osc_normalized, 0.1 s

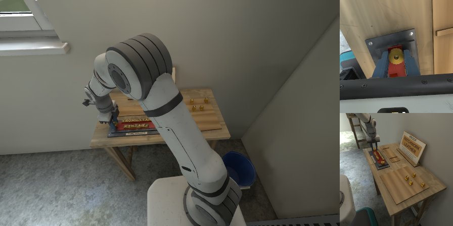R 451 382 840, 0 0 -100, 98 -18 0, 28. Camera 1 141 1419, 64 -7 -76, -11 -99 0

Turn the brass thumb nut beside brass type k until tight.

[0.000, 0.000, 0.000, 0.000, 0.000, 0.000, 0.23]
